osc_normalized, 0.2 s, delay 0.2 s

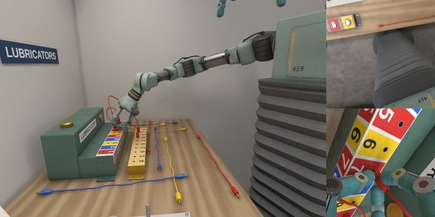R 627 -516 117, 55 -21 -81, 75 -29 59, 11, tips 0 -17 147, 12 2 144, -12 2 144. L 382 -22 519, 0 0 -100, 0 -100 0, 142, tips 0 82 147, 71 -41 147, -71 -41 147. Base. Camera 761 344 384, -39 -89 -23, -91 41 -3

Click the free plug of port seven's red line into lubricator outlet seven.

[0.002, -0.002, -0.004, 0.000, 0.000, 0.000, 1.00, 0.000, 0.000, 0.000, 0.000, 0.000, 0.000, 0.000, 0.000, 0.000, 0.000, 0.000, 0.000, 0.000, 0.000, 0.000, -1.00, 0.000, 0.000, 0.000, 0.000, 0.000, 0.000, 0.000, 0.000, 0.000, 0.000, 0.000, 0.000]
